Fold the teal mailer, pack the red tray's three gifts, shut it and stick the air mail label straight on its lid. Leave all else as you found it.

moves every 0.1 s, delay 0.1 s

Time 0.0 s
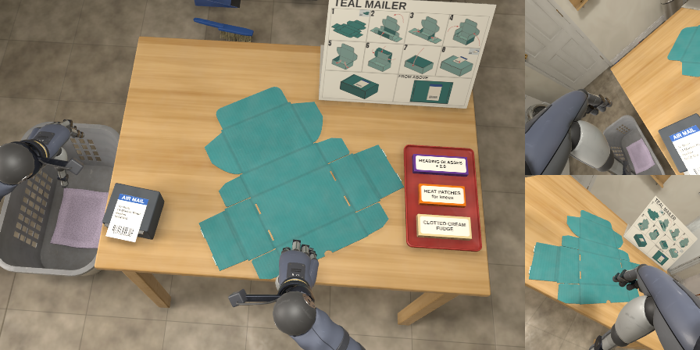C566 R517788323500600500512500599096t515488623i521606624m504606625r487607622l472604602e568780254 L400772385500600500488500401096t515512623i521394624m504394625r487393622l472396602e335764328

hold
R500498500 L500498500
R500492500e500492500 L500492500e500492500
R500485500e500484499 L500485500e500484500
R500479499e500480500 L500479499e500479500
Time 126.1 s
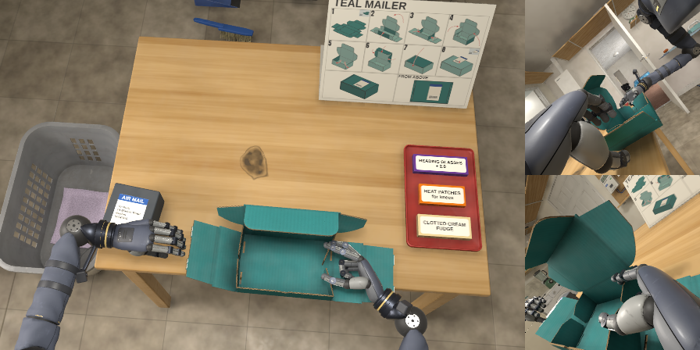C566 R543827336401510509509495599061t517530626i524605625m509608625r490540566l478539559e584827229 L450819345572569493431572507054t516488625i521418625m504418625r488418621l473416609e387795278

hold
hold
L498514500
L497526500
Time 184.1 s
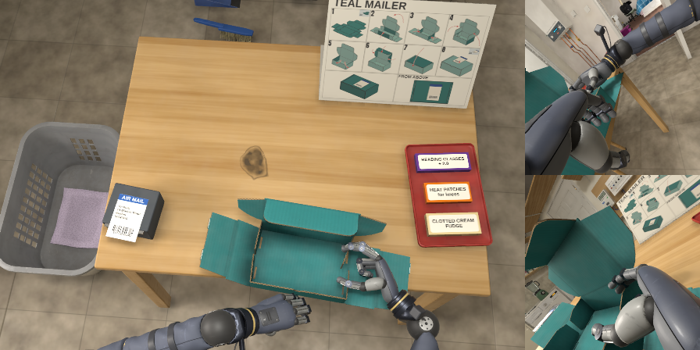C566 R553827339402511519518488598061t521512625i524588626m507588625r490541560l479540554e587826227 L517832307531595508409532473055t515488625i521418626m504418626r488418621l473416609e406814278

Rm499501500r500500502 L460489519502506491500
Rt494495499l500499501 L464492520501505492500
Rr500499502 L469495519500504494500e475461500
Rl501500501 L470496519500504494500e485478491
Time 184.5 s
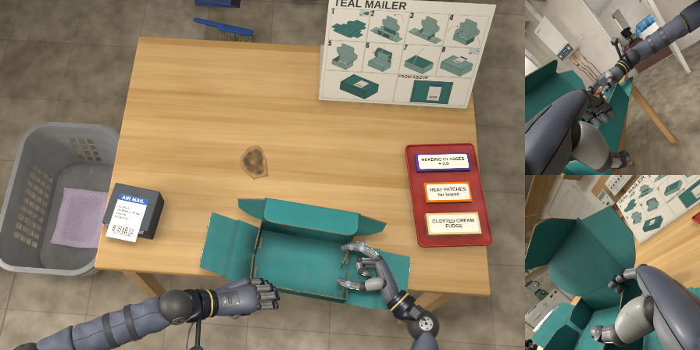C566 R553827339402511519518488598064t521510625i524589626m507588625r490541563l478540557e587826227 L501827315543590508412544482055t515488625i521418626m504418626r488418621l473416609e385791280

L469496520500505494500e491494482
L467497521500505493500e496502481
Rl500500501 L463497523501506492500e498503485
L460496526501507491500
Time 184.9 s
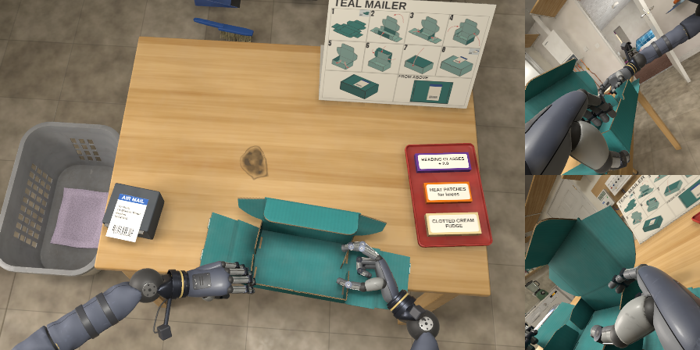C566 R553827339402511519518488598064t521510625i524589626m507589625r490540564l479540558e587826227 L487825324552585505415552488055t515488625i521418626m504418626r488418621l473416609e380786274

L460495528501507491500
L462494529501506492500
L461491534501507491500
L461489537501508491500
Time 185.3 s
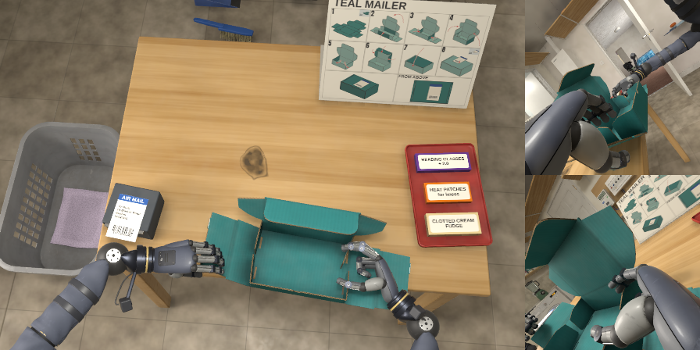C566 R553827339402511519518488598064t521509625i524589626m507589625r490540564l479540558e587826227 L470822336563578501422563497055t515488625i521418626m504418626r488418621l473416609e381788272

L475492525501505494500
L492497509
hold
hold
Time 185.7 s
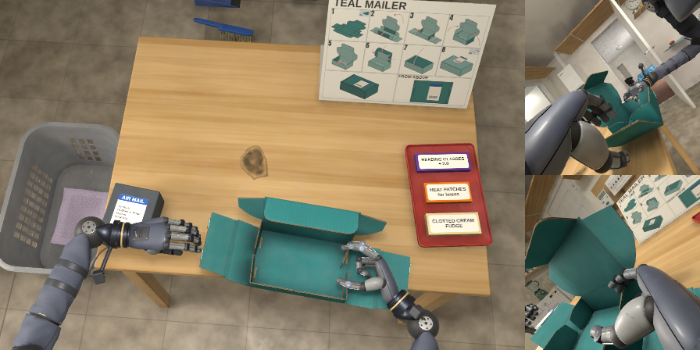C566 R553827339402511519518488598064t522509625i524589626m507589625r490540564l479540558e587826227 L459819347570571498429570503055t515488625i521418626m504418626r488418621l473416609e385792278

hold
hold
hold
hold
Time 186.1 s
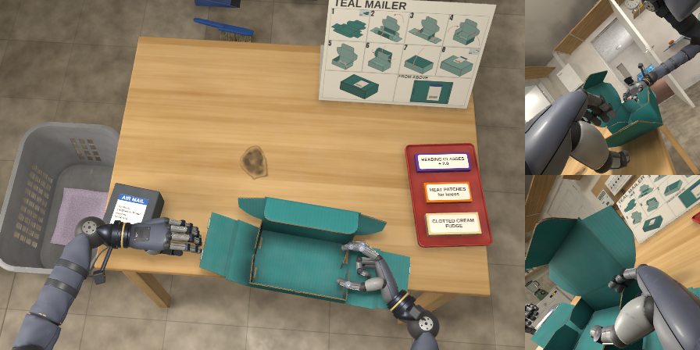C566 R553827339402511519518488598065t522509625i524589626m507589625r490540564l479540558e587826227 L459819347570572497428570503055t515488625i521418626m504418626r488418621l473416609e385792279

hold
R499505499501500500500 L500501500
R499505499502500500500
R499505499503500500500
R499506500503500500500
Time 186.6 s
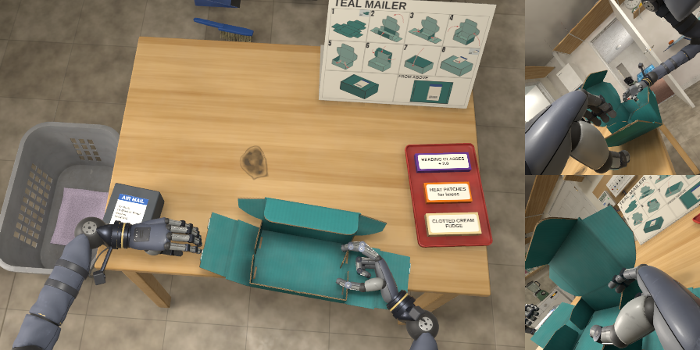C566 R553827339402510520518486597065t522509625i524589626m507589625r490540564l479540558e586826227 L459819346570572497428570503055t515488625i521418626m504418626r488418621l473416609e385792278

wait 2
L501500501
hold
L500502501
R500505500 L497514500
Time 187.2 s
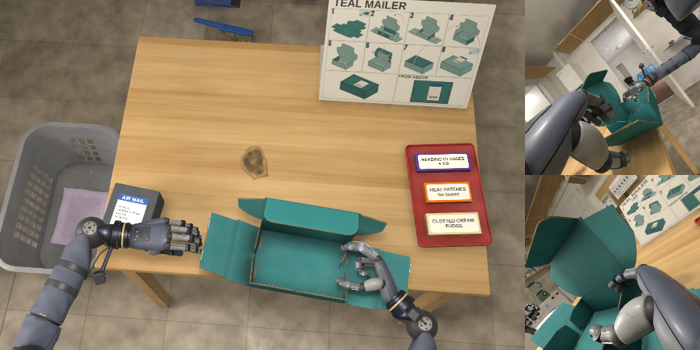C566 R552827339402510520518484597064t523510625i524589626m507589625r490540564l479540558e585827228 L459819347570572497428570503055t515488625i521418626m504418626r488418621l473416609e385792279

R500505501 L494526500e504506501
L496529499
L501524499
L512513499500501500500
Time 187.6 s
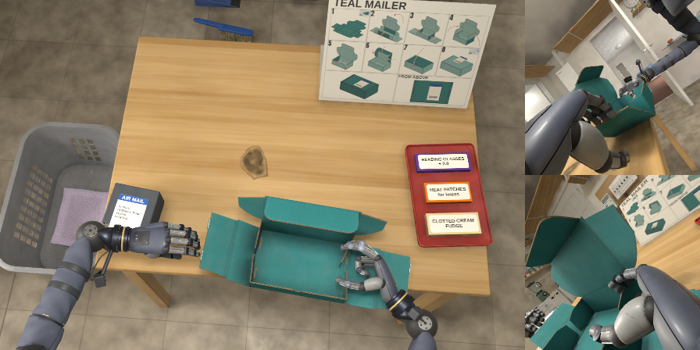C566 R552827339402510520518484597064t523510625i524589626m507589625r490540564l479540558e585827228 L457828346570572497428570503055t515488625i521418626m504418626r488418621l473416609e387795279

L521502500500502499500
L527494501499502497500
L529488502499503496500
L529486502500503496500
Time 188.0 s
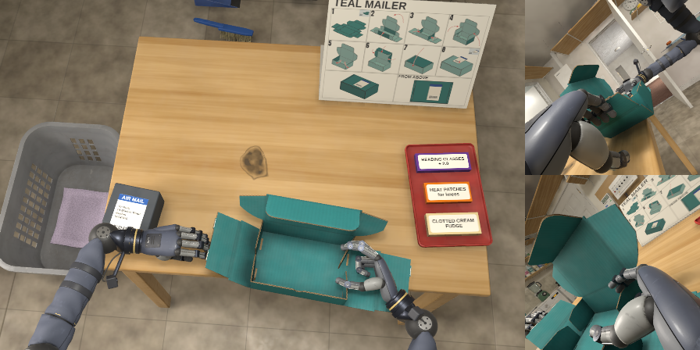C566 R552827339402510520518484597065t523509625i524589626m507589625r490540564l479540558e585827228 L465830346571570495430572504055t515488625i521418626m504418626r488418621l473416609e391799280

L529487502500503496500e509505511
L529489502500503496500
L530490503500504497500m500499500
L531492504499504497500m500499499
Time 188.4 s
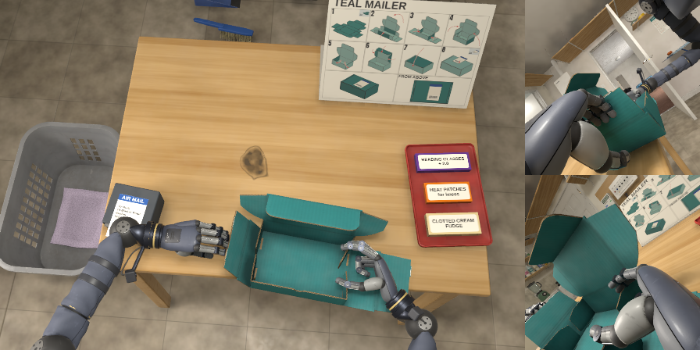C566 R552827339402510520518484597065t522509625i524589626m507589625r490540564l479540558e585827228 L478824346575565492435576507054t515488625i521418626m504419626r488418621l473416609e395802285

L531494504499504497500
L531497502500503497500
L531500499501502500500e514505511
L529504497501501508500e506497511
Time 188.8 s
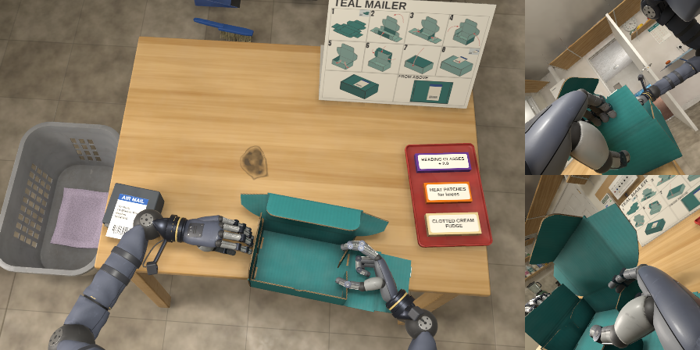C566 R552827339402510520518484597065t522509625i524589626m507589625r490540564l479540558e585827228 L492821347577562486439579511054t515488625i521419626m504418625r488418621l473416609e404806291

L526506496502500515500e501491513
L520507497503500518500i501497500e497488514
L513508498504500520500i501496500e496485516
L508508499504499520500e496483516
